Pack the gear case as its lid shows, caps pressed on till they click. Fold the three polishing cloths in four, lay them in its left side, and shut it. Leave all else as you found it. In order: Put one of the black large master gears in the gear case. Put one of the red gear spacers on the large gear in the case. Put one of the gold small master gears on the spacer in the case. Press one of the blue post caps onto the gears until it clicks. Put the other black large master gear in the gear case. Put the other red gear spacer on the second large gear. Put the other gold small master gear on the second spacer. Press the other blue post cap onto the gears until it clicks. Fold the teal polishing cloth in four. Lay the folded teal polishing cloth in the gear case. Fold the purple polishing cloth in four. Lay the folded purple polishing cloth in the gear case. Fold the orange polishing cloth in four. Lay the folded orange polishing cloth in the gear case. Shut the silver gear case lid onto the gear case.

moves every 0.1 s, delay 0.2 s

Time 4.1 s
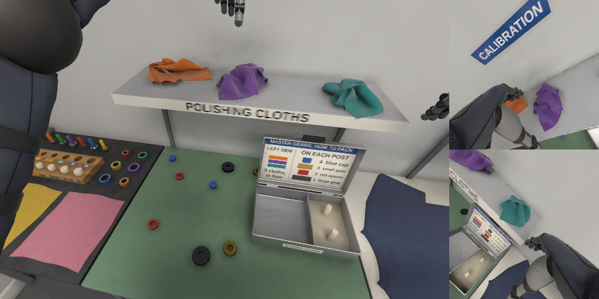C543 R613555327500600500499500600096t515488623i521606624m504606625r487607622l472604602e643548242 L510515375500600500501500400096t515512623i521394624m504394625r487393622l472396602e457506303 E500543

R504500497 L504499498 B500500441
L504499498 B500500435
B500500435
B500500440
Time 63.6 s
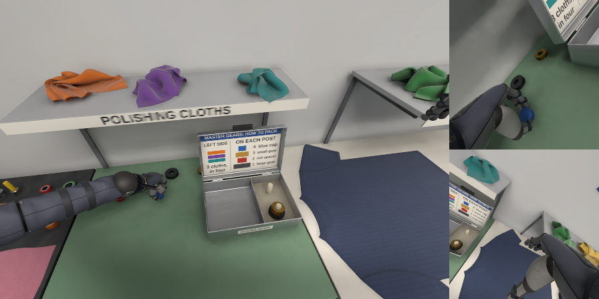C543 R613554326500600500499500600096t515488623i521606624m504606625r487607622l472604602e643549242 L439660363500600500482500402024t515473624i524435625m505433625r490459558l479461553e387581281 E500543

L517476484500503500500r499499499l500499499
L524477479500504500500
L530479476500505499500
L534482476500505500500r500499499l500499499
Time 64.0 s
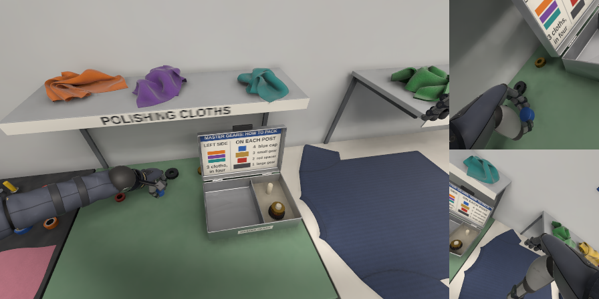C543 R613555326500600500499500600096t515488623i521606624m504606625r487607622l472604602e643550242 L443650359500600500480500402024t515473624i524435625m505433625r490459557l479460552e384577280 E500543

L537483478500506500500e506499509
L541485479499507500500e509500513
L542486480499507500500e514503516
L543489483500506500500e518506518
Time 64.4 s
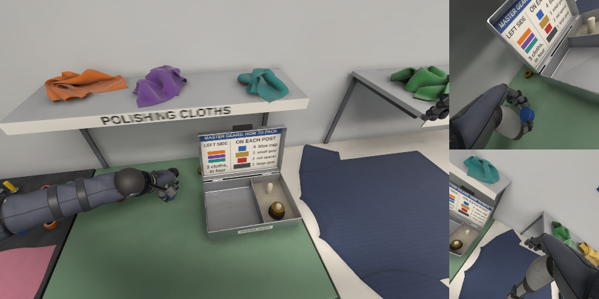C543 R613555326500600500499500600096t515488623i521606624m504606625r487607622l472604602e643549242 L458642349500600501472501404024t515473624i524435625m505433625r490457556l478458551e385577281 E500543

L544491486500506500500
L544494489500506500500
L543497493500506500500
L544500496500505500500
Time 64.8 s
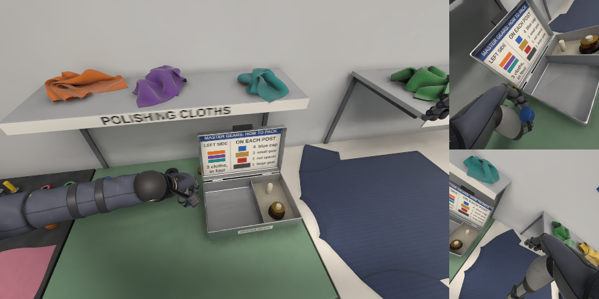C543 R613555326500600500499500600096t515488623i521606624m504606625r487607622l472604602e643550242 L477637342500600500463500407024t515473624i524435625m505433625r490457556l478458550e392579289 E500543

L545500497500505500500e535507522
L546500498500505500500e537505521
Re500498499 L547500499500504499500e539506519
L547501499500504499500e540507516
